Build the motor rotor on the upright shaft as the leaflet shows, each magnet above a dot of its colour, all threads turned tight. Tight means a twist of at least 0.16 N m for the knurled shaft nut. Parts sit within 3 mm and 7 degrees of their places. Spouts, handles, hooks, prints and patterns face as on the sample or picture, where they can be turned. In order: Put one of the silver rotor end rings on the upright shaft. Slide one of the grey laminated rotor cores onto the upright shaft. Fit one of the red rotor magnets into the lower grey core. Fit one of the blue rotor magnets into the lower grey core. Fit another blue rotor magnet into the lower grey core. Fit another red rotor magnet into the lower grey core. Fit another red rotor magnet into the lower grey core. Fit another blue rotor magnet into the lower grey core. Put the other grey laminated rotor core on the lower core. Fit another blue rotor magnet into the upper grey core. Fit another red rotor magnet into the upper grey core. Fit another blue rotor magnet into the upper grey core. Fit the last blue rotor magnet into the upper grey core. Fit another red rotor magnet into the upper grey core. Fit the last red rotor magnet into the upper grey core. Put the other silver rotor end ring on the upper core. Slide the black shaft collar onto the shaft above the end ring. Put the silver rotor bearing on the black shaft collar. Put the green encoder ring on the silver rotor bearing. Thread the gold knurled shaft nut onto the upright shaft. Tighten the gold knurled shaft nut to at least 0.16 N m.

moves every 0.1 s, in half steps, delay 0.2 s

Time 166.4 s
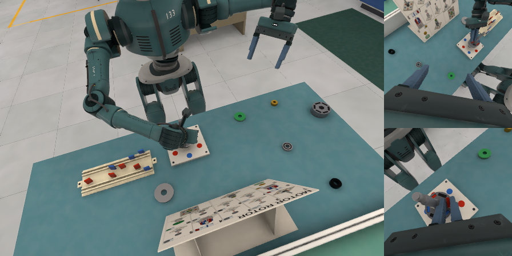C552 R477669375515575564597501476012e403622376 L546612399468586462423499564090e581596486

R500498500
R500500500500500500488
hold
hold
hold
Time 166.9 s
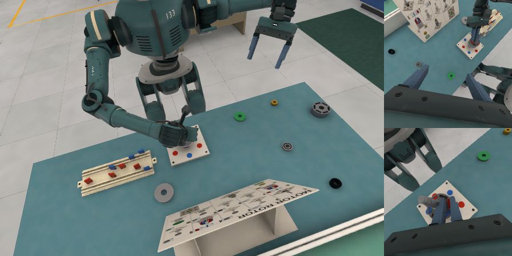C552 R477667375515575564597501476004e403621376 L546612399468586462423499564090e581596486

hold
R500506500
R500512500
R500516500
R500520500
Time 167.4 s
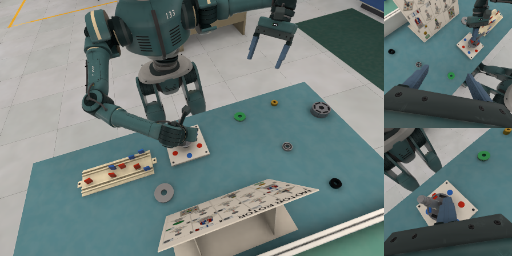C552 R477668375515575564597501476000e403622376 L546612399468586462423499564090e581596486

R500524502
R500524502
R500524502
R500524500
R500518500
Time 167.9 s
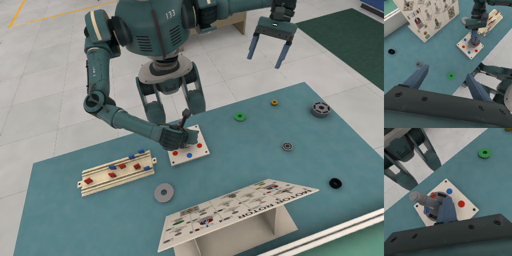C552 R477672375516575564597500476000e403624376 L546612399468586461423499564090e581596486

hold
hold
R497500488498502500500
R490488478498506500536
R469478464498516500500
R445478460500526500500
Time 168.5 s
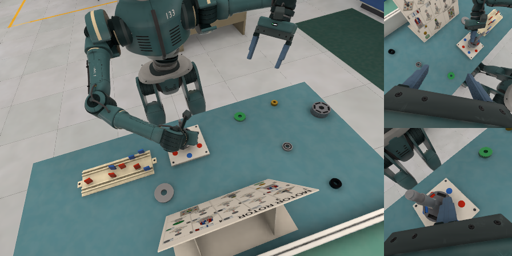C552 R477672374516575564597501475000e403623376 L546612399468586462423499563090e581597486

R422486457500532502500
R415494463500534500500
R419504470500534500500
R421508472500536500500
R421510472500536500500
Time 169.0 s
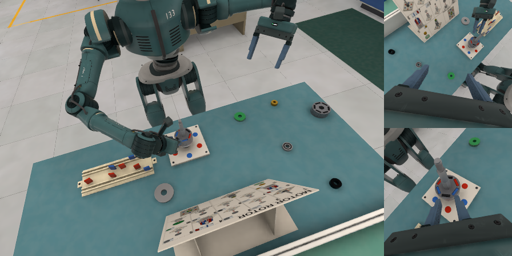C552 R457669363534576555585501447036e378623377 L546612399467586461423499564090e581596486

R419508470500536500500
R419508472502536500500
R419510472502536500500
R419510470500536500500
R418508468500534500500
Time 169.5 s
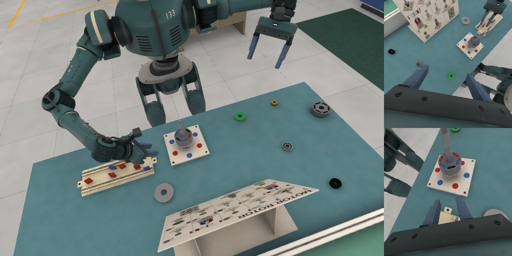C552 R435672355550576541562501421036e355622386 L546612399467586462423499564090e581596486

R416508469500536500500
R419510470500536500500
R417512471500534502500
R417512471500534502500
R421514470500534500500e463478534
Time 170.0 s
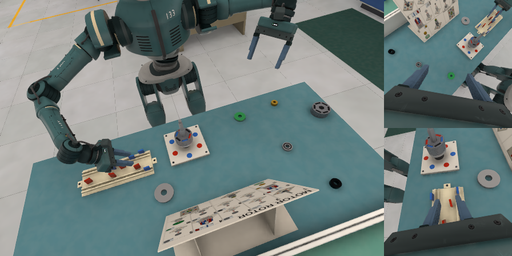C552 R412674347560577522532502405036e340619397 L546612399467586462423499564090e581596486

R427518472500532500500
R450520481500522500500
R471522491500512500500
R486514495
hold
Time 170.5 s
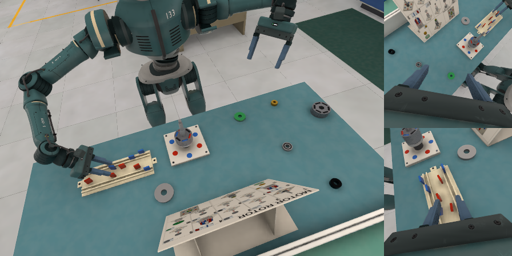C552 R397678341564577508510502400036e333616404 L546612399468586462423499564090e581596486

hold
R502510501500502500483
R502520501500504500500
R502526501
R500526500
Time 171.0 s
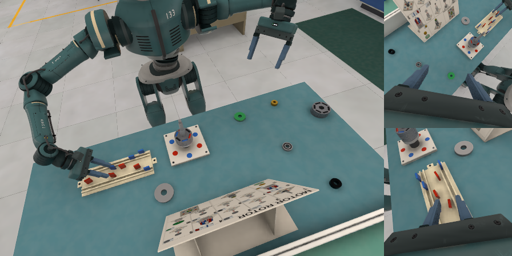C552 R396681341564577506508502400029e333617404 L546612399468586462423499564090e581596486

R500524500
R500518500
R500510500
R500504500
hold
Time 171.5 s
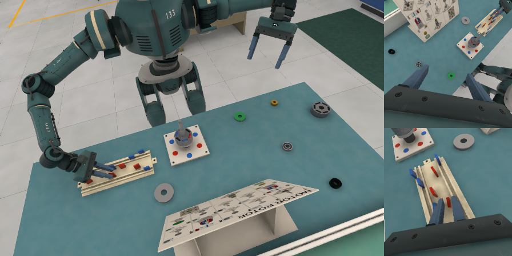C552 R396687341564577506507502400019e334619403 L546612399468586462423499564090e581596486

R500500500500502500481
hold
hold
hold
hold
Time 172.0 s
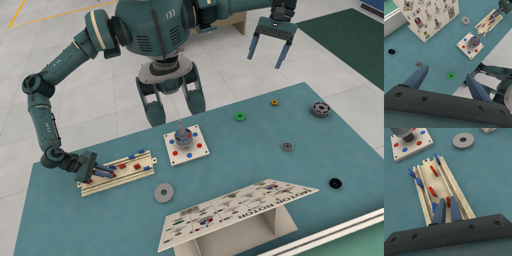C552 R396687341564577505506502400007e334619404 L546612399468586462423499564090e581596486

hold
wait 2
R502480500
R509460502500502500500
R531444509500510500500
R556438517500520500500
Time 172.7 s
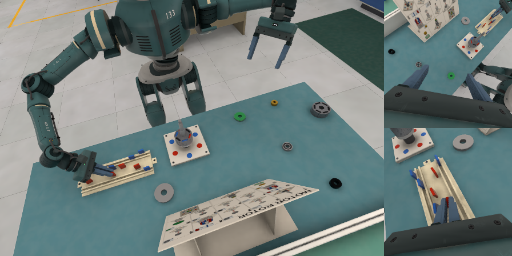C552 R397683341564577505505502400006e333617404 L546612399468586462423499564090e581596486

R576446527500528500500
R590458532500534500500
R594472533502536500500
R596476532502536500500
R601478535502538500500
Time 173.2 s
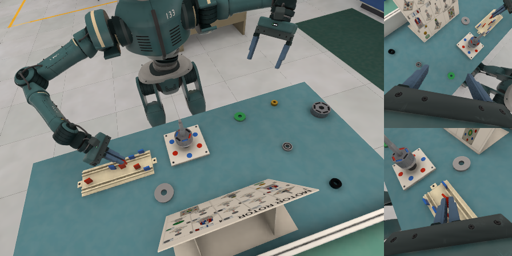C552 R417670348562577488479501402006e331613406 L546612399468586462423499564090e581596486

R599478536500538500500
R595482535500536500500
R592482533500536500500
R588486532500534500500e576542447
R585492535500530498500e585544451
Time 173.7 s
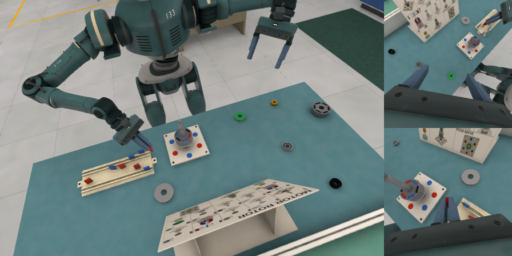C552 R446664358553578466445501416006e342620395 L546612399468586462423499564090e581596486

R575500537500524498500e583540459
R565508540500518500500
R548512536500510500500
R529514526
R514510515
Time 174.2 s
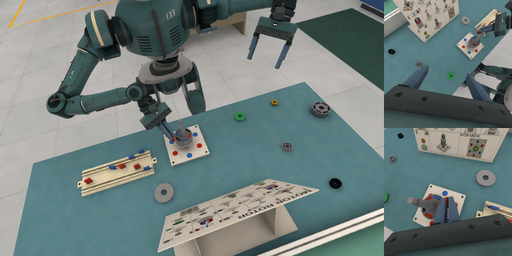C552 R463665367547577457432501427006e363631385 L546612399468586462423499563090e581597486

hold
R500500500
hold
R500500500
R502504500500502500500
R502510501500504500500
R504512501500504500500
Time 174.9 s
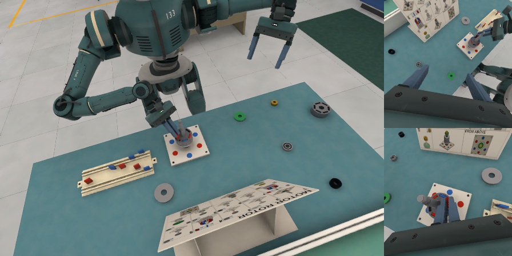C552 R465666369547577457432501427006e365632385 L546612399468586462423499564090e581597486

R502510500
R500510500500502500500
R500512500
R500512500
R500514500
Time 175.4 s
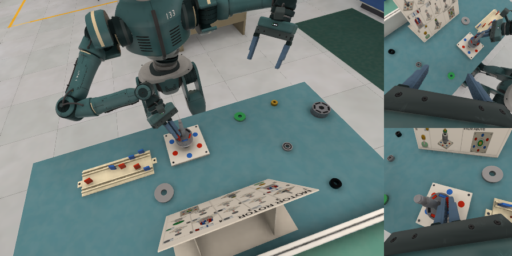C552 R466669369546577456430501429006e366634386 L546612399468586462423499564090e581597486

R500516500
R500516500
hold
hold
hold
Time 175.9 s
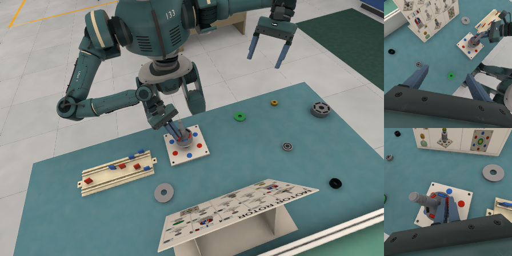C552 R465671369546577455430501429006e366635386 L546612399468586461423499564090e581597486

R500500500500500500500
hold
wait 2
R500500500500500500510
R500500500500500500506
hold
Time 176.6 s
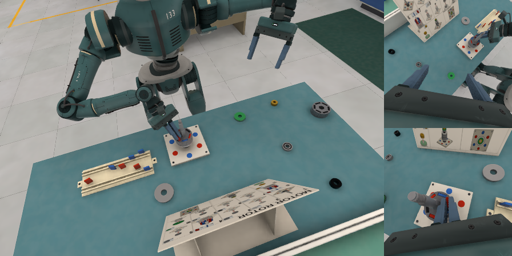C552 R465671369546577455430501429006e366635387 L546612399468586462423499563090e581597486

hold
hold
R500494500
R502486500502500501500
R502480500
R501480498
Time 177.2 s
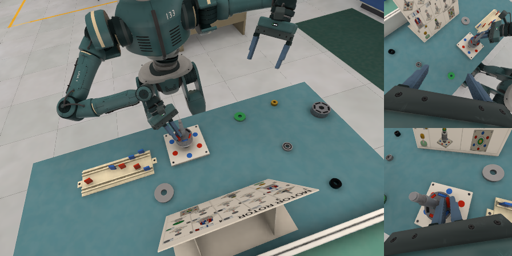C552 R466669369545577456430501429012e366635386 L546612399468586462423499564090e581597486

R500486500
hold
hold
R500500500500500500488
hold
hold
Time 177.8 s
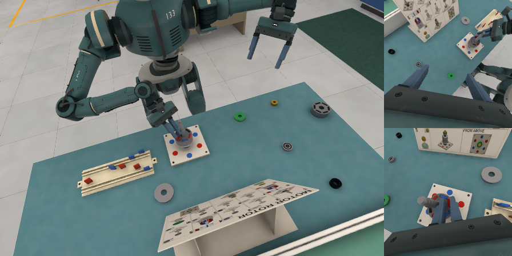C552 R466667369545578456430501429012e367633385 L546612399468586462423499564090e581597486

hold
hold
R500506500
R500514500
R500518500
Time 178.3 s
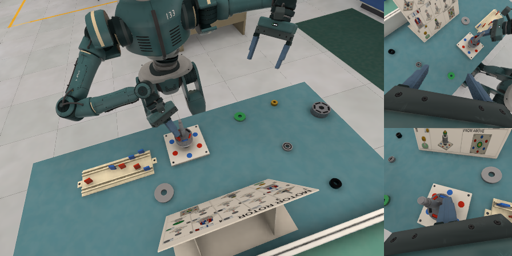C552 R466667369546577456430501429000e367634385 L546612399468586462423499564090e581597486

R500520500
R500526498
R500526498
R500526498500500502500
R500524498
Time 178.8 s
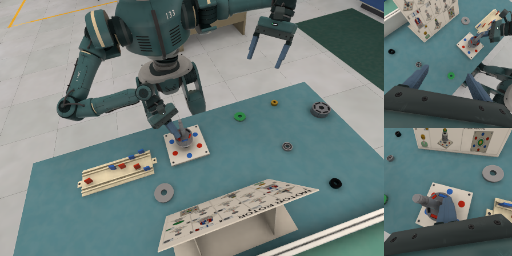C552 R466671369546577456430501429000e366635387 L546612399468586461423499564090e581597486

R500518500
R500516500
hold
hold
R490504492
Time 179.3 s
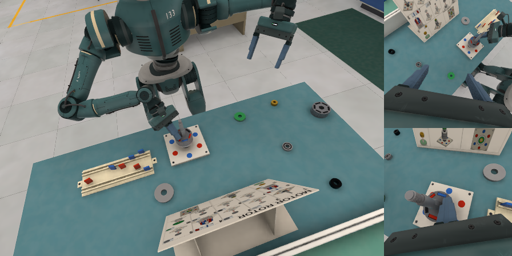C552 R466673369546577455430500429000e366636387 L546612399468586461423499564090e581597486

R477492481502498501536
R453478468500494502500
R430468459500486500500
R417476465500476500500
R412490470500470500500e402432544
R409502475500468500500
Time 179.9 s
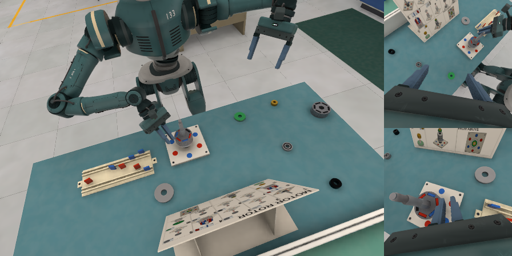C552 R452668362550578461438501421026e350626391 L546612399467586461423499564090e581597486

R406510478500466500500
R408514479500466500500
R408514479500464500500
R409516481500464500500
R409518483500464500500
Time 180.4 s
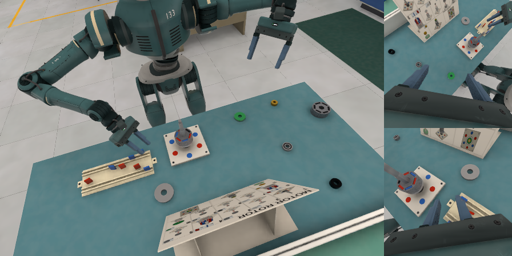C552 R429670356559578477462501407036e331612405 L546612399467586462423499564090e581596486

R409518483500462500500
R411518482500462498500
R416520485500466498500
R425522487500470500500
R446524490500478500500
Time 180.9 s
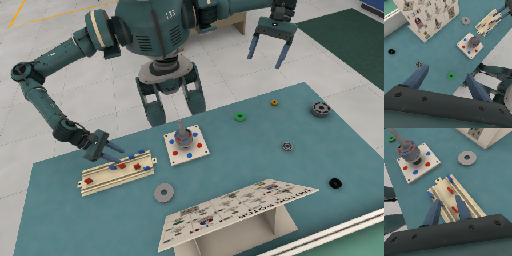C552 R404674351564577498495502400036e327610411 L546612399467586462423499564090e581596486

R472524494498486500500
R487516499
hold
hold
hold
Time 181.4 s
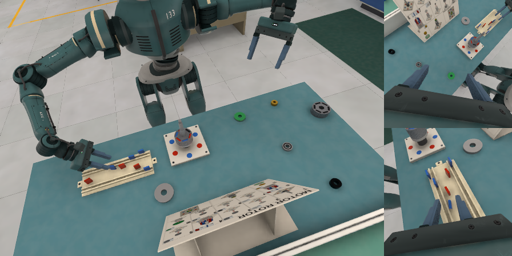C552 R394679350564577507509501400036e328612410 L546612399468586461423499563090e581596486

R502508500500504500483
R500516500500508500500
R500524500500510500500
R500528498500508500500
R500526500
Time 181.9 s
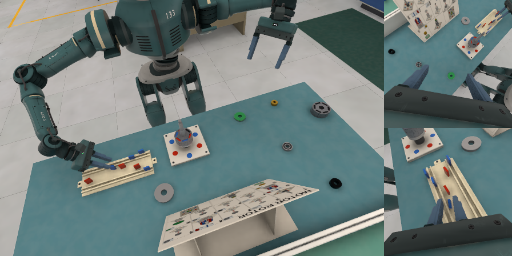C552 R394682350564577504505501400019e328612410 L546612399468586462423499564090e581596486

R500522500
hold
hold
R500500500
R500500500500500500481
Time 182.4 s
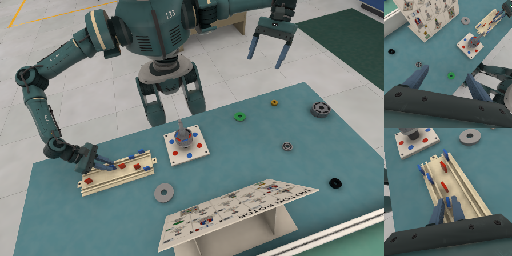C552 R394687350564577503503501400019e328614409 L546612399468586462423499564090e581596486

hold
hold
hold
hold
hold
hold
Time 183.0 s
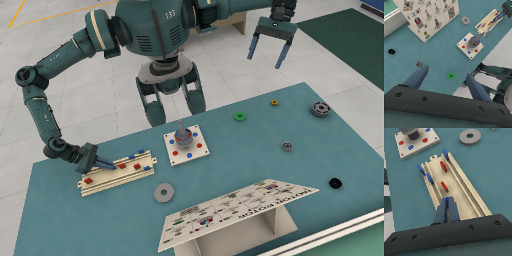C552 R394687350564577503503501400006e329614409 L546612399468586462423499564090e581596486

hold
R500482500500502500500
R502460500500504500500
R511436495500506500500
R525424494500508500500
R551426488500514500500
R572438483502518500500
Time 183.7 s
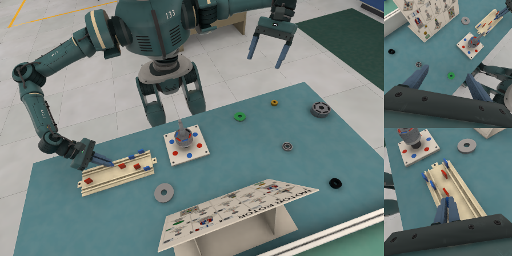C552 R397675349564577500499501400006e327610411 L546612399468586462423499564090e581596486

R588460481502518500500
R598478478500520500500e532512455
R602488481500522498500e538512452
R601492486500522498500e542510451
R599496503500524500500e541516457
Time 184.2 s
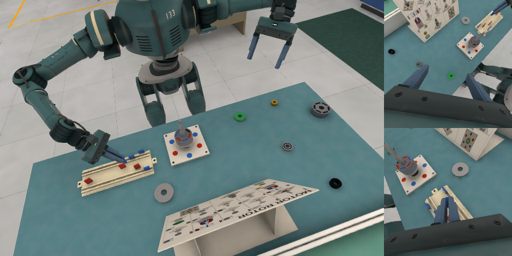C552 R423665343563577487479502402006e333611402 L546612399468586462423499564090e581596486

R597494520500526500500e540514461
R588494540500524500500
R577494555500524500500
R565496571502524500500
R557496581502522500500
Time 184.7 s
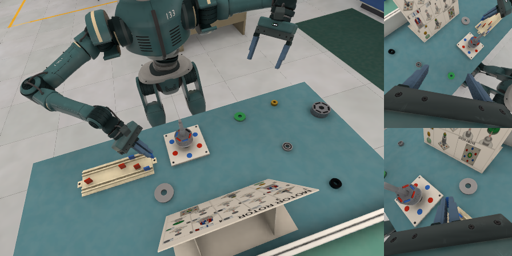C552 R446663350558577475459501409006e344615392 L546612399468586462423499564090e581597486

R546496586500518500500
R541496591500518500500
R536498590500518500500
R538498590502518500500
R548502577502518500500e590542474
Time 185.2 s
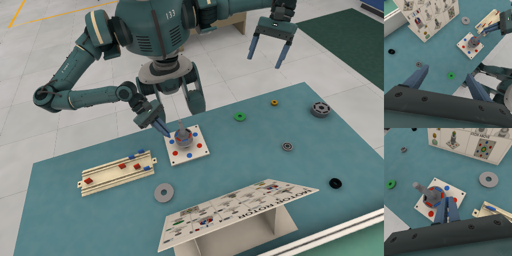C552 R458662374553577464444501417006e355624387 L546612399468586462423499564090e581597486

R555506559500518502500e604540473
R559514521500514502500e592532482
R554520485500510500500e566518492
R540518468500506500500
R524512472
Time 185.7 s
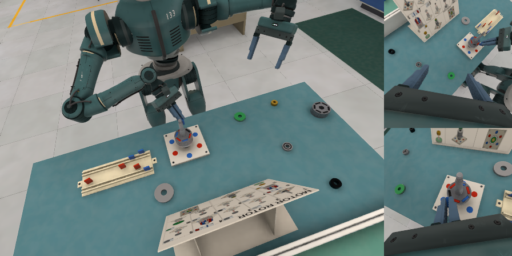C552 R473664384547578458432501427006e378633381 L546612399468586462423499563090e581597486

R513504485
R503500495
hold
hold
hold
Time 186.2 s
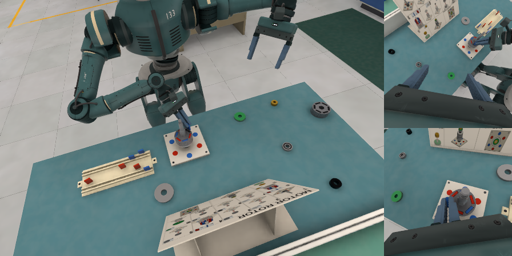C552 R476666380546578457431501427006e380633381 L546612399468586462423499564090e581597486

R500504498
R497508497
R495510495
R495510497
R498510499
R500512500
